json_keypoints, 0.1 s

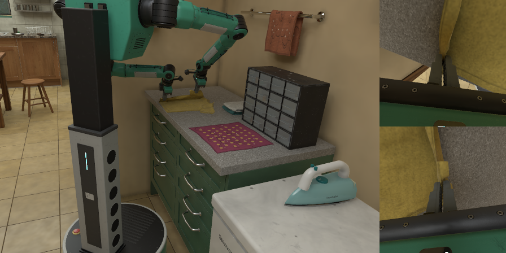R 656 -197 984, 32 29 -90, 67 60 44, 4. L 523 -31 943, 32 30 -90, -67 -60 -44, 4. Base. Camera -1083 -826 1485, 87 33 -38, 37 -93 5
{"right": {"points": [617.2, -231.4, 1091.7, 648.1, -203.8, 978.5, 664.1, -189.5, 988.9]}, "left": {"points": [484.2, -67.5, 1050.6, 514.7, -38.7, 937.5, 530.9, -24.1, 948.2]}, "base": [0.0, 0.0, 0.000]}

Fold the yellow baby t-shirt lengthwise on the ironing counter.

{"right": {"points": [596.7, -251.0, 1080.7, 632.5, -218.4, 970.2, 649.5, -203.4, 983.2]}, "left": {"points": [473.6, -77.4, 1045.8, 509.1, -43.7, 935.4, 526.2, -28.3, 948.8]}, "base": [0.0, -0.1, -0.001]}
